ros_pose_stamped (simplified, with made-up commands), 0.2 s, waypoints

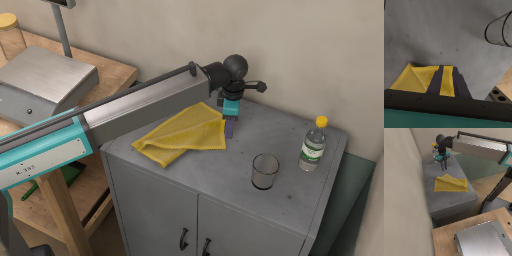R 170 -823 95, 0 0 -100, -89 45 0, 25. Camera -663 -414 1106, 64 -22 -73, -32 -95 0
pose: {position: {x: 0.1698, y: -0.8230, z: 0.0951}, orientation: {x: 0.525, y: -0.851, z: 0.002, w: 0.000}}
gripper: {position: 0.0250}

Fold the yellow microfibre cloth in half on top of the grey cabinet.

pose: {position: {x: 0.1728, y: -0.8167, z: 0.0820}, orientation: {x: 0.547, y: -0.837, z: 0.002, w: 0.000}}
